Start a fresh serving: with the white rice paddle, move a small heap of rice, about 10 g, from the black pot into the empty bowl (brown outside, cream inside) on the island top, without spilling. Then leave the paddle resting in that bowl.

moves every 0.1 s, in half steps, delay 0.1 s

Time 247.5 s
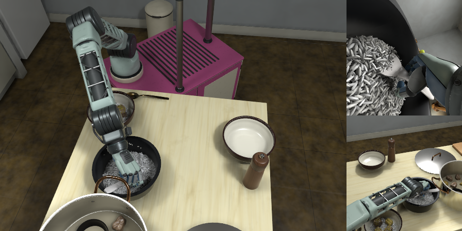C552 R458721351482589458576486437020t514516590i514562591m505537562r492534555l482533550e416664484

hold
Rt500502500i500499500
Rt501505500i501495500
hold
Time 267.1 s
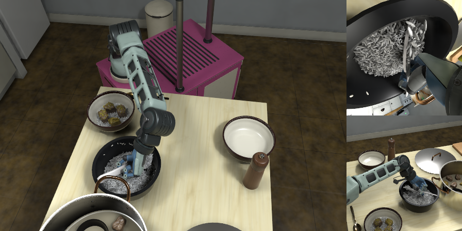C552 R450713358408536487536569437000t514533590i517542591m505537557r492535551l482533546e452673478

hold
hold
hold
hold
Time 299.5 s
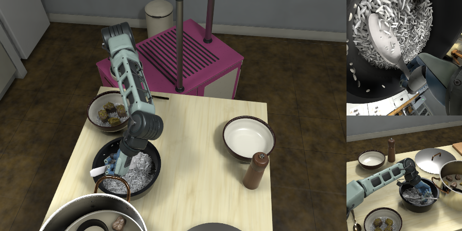C552 R439714362409541509521562425000t514535588i516542590m506537554r491535548l482534544e446674476

Rm500501499r500501499l500501500
Rm500500501r500500501l500500501
Rt501499500m500500503r500500503l501499502
Rt502507496i501493495m500500503r500499503l501499503
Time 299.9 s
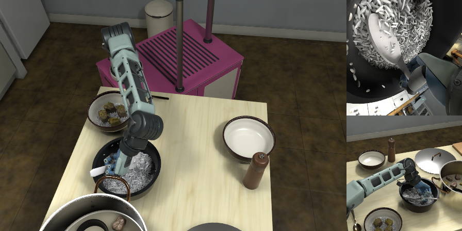C552 R439714362409541509521562425000t514533589i516544591m506537553r492536547l482535543e446674476

Rt503515491i503486490l501500501
Rt503518488i504484487m500500499r500500499
Rt502513492i503488492m500500498l500500498
Rt501508495i502492495r500501498l500500498
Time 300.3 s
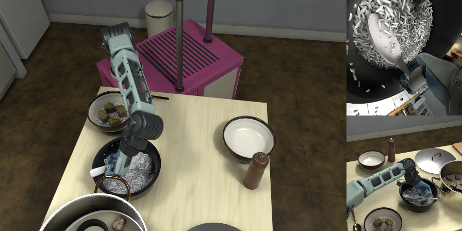C552 R439714362409541509521562425000t514534589i516543590m506537556r492535550l482534545e446674476

Rt501502499i501498499m500500498r500501498
Rt500498501i500502501m500500498r500501498l500500498
Rm500501499r500500499l500501500
Rt500498500m500500502r500500501l500500501
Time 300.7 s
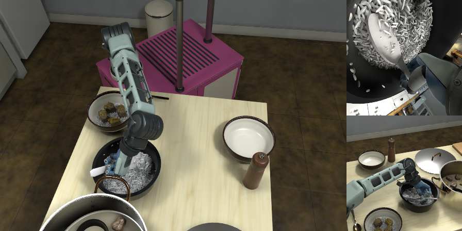C552 R439714362409541509521562425000t514534589i517543590m506537553r492536547l482534543e446674476

Rt501502498i501497498m500500504r500499503l500500503
Rt502511493i502490493
Rt503517488i504484487m500500501r500500501l500500501
Rt503514491i503487490m500500498r499501498l500501498
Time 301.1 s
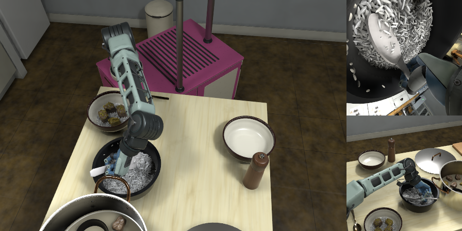C552 R439714362409541509521562425000t514534588i517543590m506537555r492535549l482534544e446674476

Rt502510494i502491494
Rt501505498i501496498m500500498
Rt501499500i501500500m500500498r500501498l500501498
Rt500498501i500502501m500501498l500500499
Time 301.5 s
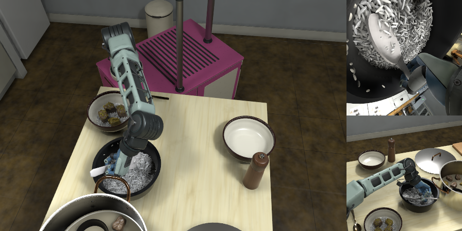C552 R439714362409541509521562425000t514535588i516543590m506537554r491536548l481535543e446674476

Rm500500501r500500501l501499501
Rm500500503r500499503l501498503
Rt501507496i501493496m500499504r500498503
Rt503515491i503486490m500500502
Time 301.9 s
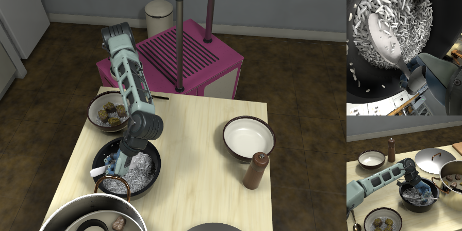C552 R439714362409541509521562425000t514533589i516545591m506537554r491536548l482535543e446674476

Rt503517488i503484487m500500499r500500499l500501500
Rt503512492i502489492m500500498r500501498l500501498
Rt502507496i502493496m500500498
Rt501502499i501498499m500500498r500501498
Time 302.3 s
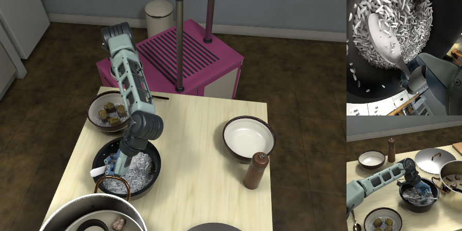C552 R439714362409541509521562425000t514535588i516543590m506537555r491535549l482535544e446674476

Rt501498501i500502501m500500498r500501498l500501498
Rm500500499r500500499l501500500
Rm500500502r500499502l501499502
Rt501504497i501496497m500500503r500499503l501499503
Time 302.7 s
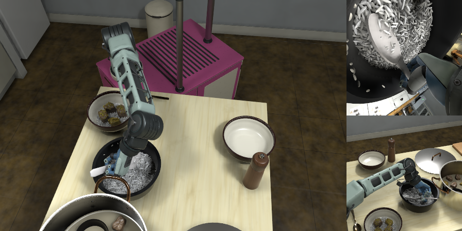C552 R439714362409541509521562425000t514533589i516544591m506537553r492536546l482535542e446674476

R502494504499504494500t502513492i503488491
R502490505496508486500t503519487i504483486
R503486507493514479500t503514491i503487490m500500498r500501498l500500498
R506484508493518475500t502509495i502491495
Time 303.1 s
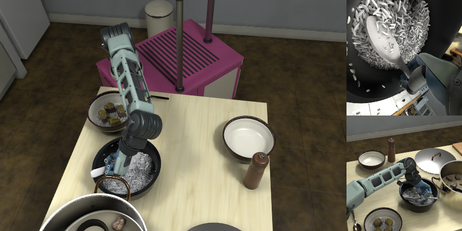C552 R440714362412546511522561423000t514535588i516543590m506537555r492535549l482534545e445674475

R505484507492518473500t502504498i502495498
R505484507492516473500t501498500i501500500m500500498r500501498l500501498
R504484509492516473500t500497501i500502501m500501499l500501500
R503486507492516473500m500500501r500499501l500500501
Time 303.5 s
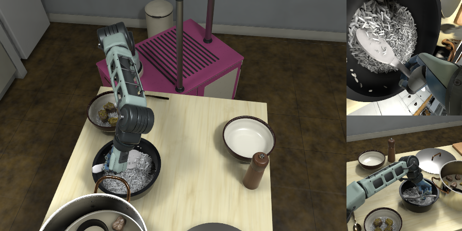C552 R441711363425563519522551417000t515534589i519542590m506537553r492536547l482534542e442674475

R500484504491512474500t500502499i499499499m500500503r500498503l500499503
R496482502490508472500t502511494i502490493
R496480502488504468500t503518488i503483486r500500501
R493482499488502468500t503518488i504483486m499500500r500501499l500501499
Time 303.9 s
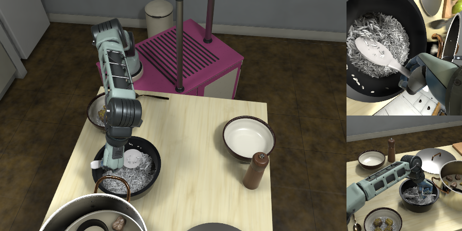C552 R442709364442579521524541412000t515534588i516543590m506537554r492535549l482534544e436671477

R490482498489500470500m500500499
R489482496486498473500m500500498r500501498
R485482491482494479500t504518487
R482484488478492485500
